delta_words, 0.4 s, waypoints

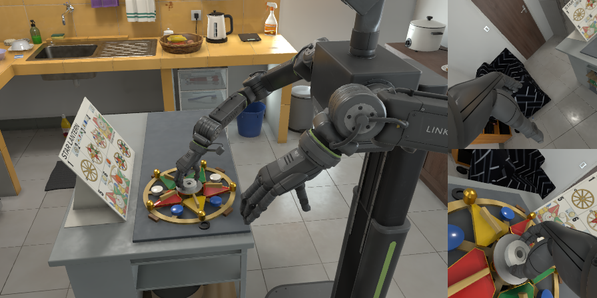R -123 773 1040, 2 100 1, -82 2 -58, 42, tips 11 12 104, 20 67 105, 5 68 105, -9 36 47, -18 35 42. L 84 404 473, 0 100 0, 99 0 10, 81, tips 13 10 103, 18 -89 104, 3 -90 105, -11 -90 102, -24 -88 86. Base. Camera 830, 0 52 85, 100 0 0

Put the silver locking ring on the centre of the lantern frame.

R left 1 down 1 away 1 cw 20 tipleft 1 close 15t504524495i499487498m500487498r501499500l500500500 L right 0 tipaway 0t500500500 B500500500
